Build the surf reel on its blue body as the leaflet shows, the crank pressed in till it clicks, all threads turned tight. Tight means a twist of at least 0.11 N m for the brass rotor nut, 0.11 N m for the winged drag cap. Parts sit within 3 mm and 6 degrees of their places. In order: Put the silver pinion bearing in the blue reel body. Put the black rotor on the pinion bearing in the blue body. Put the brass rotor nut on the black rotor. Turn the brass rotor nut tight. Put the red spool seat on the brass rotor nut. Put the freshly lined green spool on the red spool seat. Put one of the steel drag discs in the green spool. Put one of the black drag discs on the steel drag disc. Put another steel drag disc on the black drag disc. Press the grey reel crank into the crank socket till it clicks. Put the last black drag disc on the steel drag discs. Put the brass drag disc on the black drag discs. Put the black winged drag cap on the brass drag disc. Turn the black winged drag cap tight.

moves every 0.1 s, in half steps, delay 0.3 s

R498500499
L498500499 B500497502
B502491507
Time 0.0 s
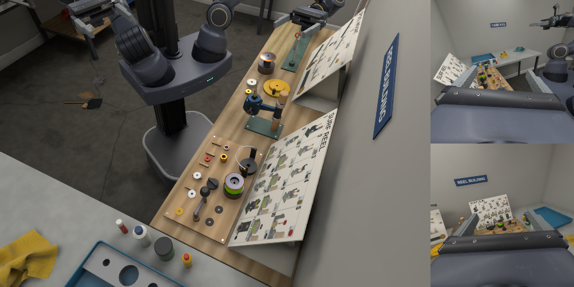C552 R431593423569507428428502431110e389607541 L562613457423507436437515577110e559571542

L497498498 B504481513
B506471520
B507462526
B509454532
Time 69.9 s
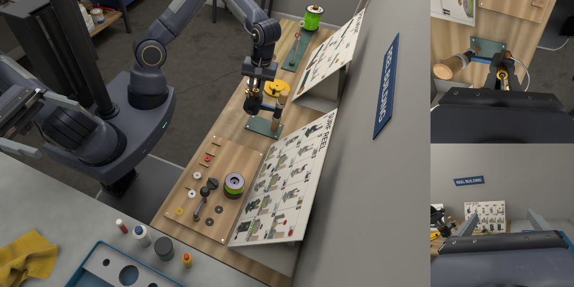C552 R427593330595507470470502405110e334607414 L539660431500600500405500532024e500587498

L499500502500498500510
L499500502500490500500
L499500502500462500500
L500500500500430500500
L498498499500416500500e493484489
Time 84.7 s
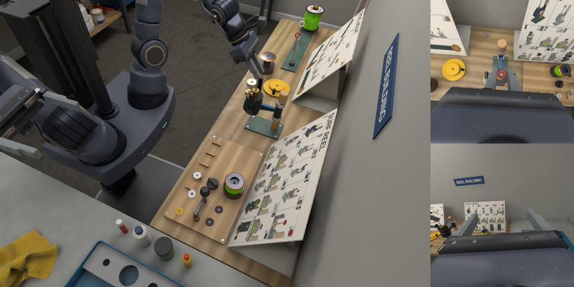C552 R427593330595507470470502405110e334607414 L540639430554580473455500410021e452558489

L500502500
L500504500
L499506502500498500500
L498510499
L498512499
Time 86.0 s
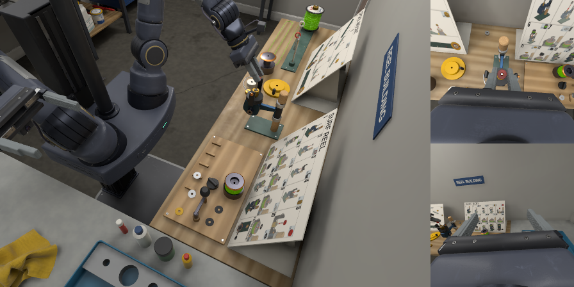C552 R427593330595507470470502405110e334607414 L540642431554580474457500410021e455559490

L500526500
hold
L498500499
hold
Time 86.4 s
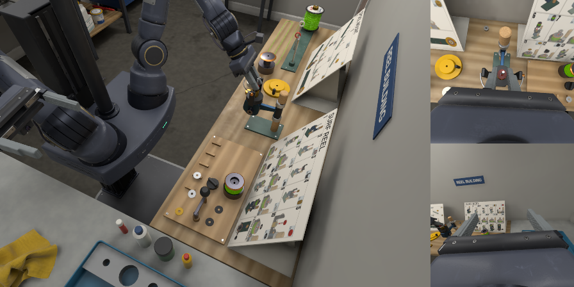C552 R427593330595507470470502405110e334607414 L540653431554580474457500410021e463562494

L498498499500500500510
L500498500500500500509
hold
hold
hold
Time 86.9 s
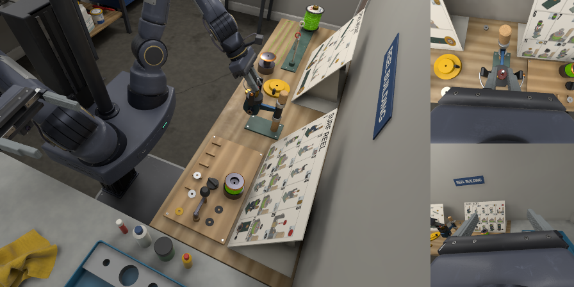C552 R427593330595507470470502405110e334607414 L540653431554580474457500410021e464562494

hold
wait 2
L485480505
L470458513500500500540
L455442506501502498540
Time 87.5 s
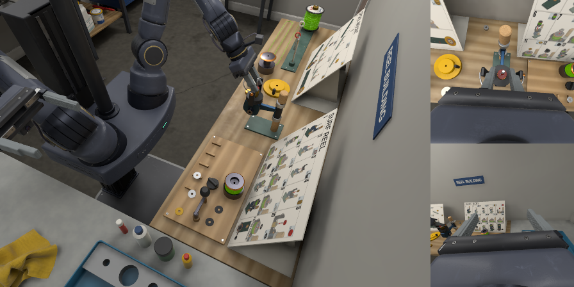C552 R427593330595507470470502405110e334607414 L540653431554580474457500410030e464562494

L450436490500504500540e391478456
L452452454500508500540e444494489
L462480418499510502533
L475510407499510502500
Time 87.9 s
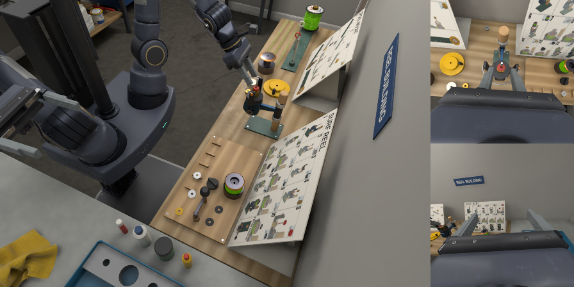C552 R427593330595507470470502405110e334607414 L533644432555580474457501410044e450557487

L486526409500510500500e633530542
L488534408498512499500e660546530
L491544403498512499500
L491552398498512499500
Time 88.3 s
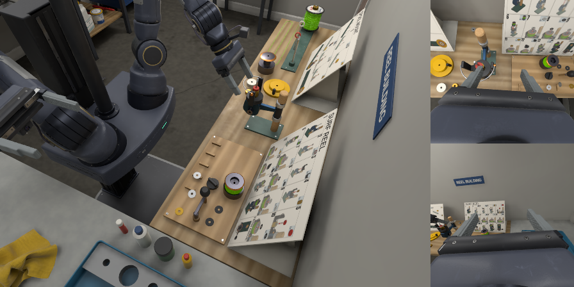C552 R427593330595507470470502405110e334607414 L526641419553580471452500413085e450558488

L491556396498512499500
L489554399498512499500
L488554401499512497500e592556412
L488552401499512497500
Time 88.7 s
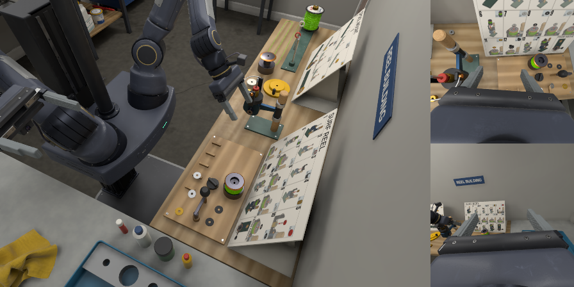C552 R427593330595507470470502405110e334607414 L524651396550580466443500418085e483568488

L489554399498512499500
L489554399498512499500
L489554402498512499500
L489548411498512499500
